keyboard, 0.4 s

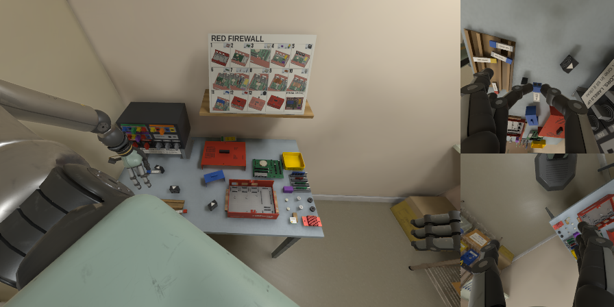R 410 327 45, 0 100 0, -83 0 56, 126, tips 0 -75 145, 23 74 147, 0 74 147, -23 74 147. L -386 649 442, 17 99 3, -12 -1 99, 10, tips 0 14 145, 23 -78 145, 0 -14 147, -23 -78 145. Base. Camera 1656, 0 76 64, 100 0 0

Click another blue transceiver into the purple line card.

L> a15 r22 w32 i2 q30 l5 x10
